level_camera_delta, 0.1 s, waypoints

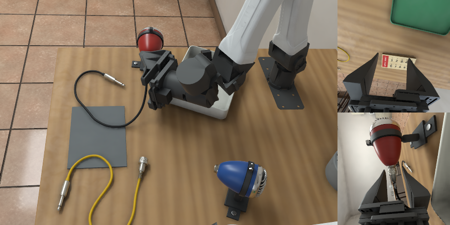R 1 588 692, -84 22 50, 25 97 -1, 44. L 84 551 110, 1 100 3, 12 2 -99, 75. Camera 663, 7 74 67, 100 -9 0

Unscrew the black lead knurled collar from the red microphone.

R500498502501500504469 L500500500
